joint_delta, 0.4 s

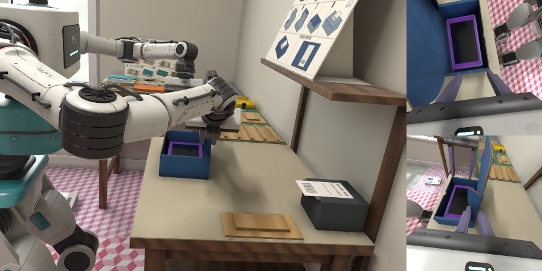R joints 74 49 -78 98 113 -52 -46, 505 -60 116, 11 76 -64, 99 -14 0, 21. L joints 76 49 -73 102 94 -86 -46, 454 168 75, -4 -29 -96, -99 13 0, 76. Torso joints 311. Base. Camera 322 -928 424, 18 93 -32, 98 -16 9

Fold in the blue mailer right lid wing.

R505464502463498495503526 L491497490499485508502500 T499
